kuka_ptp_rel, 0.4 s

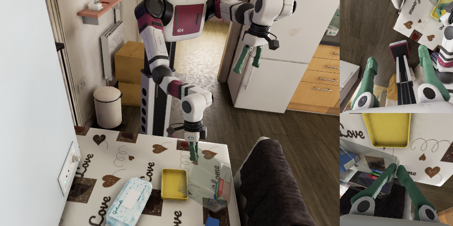R joints 39 16 62 14 -84 149, 584 -314 121, 28 -1 -96, -55 81 -17, 2. L joints 96 -3 27 -160 115 -150, 527 -57 406, 0 0 -100, 0 -100 0, 100. Torso joints 837. Camera 942 -767 739, -60 52 -60, 60 80 9

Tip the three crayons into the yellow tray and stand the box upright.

R: PTP_REL {A1 -9.70, A2 2.03, A3 6.77, A4 8.88, A5 13.69, A6 -1.53}
R: GRIP(0.4)
L: PTP_REL {A1 -0.02, A2 0.08, A3 -0.08, A4 0.03, A5 -0.07, A6 -0.11}
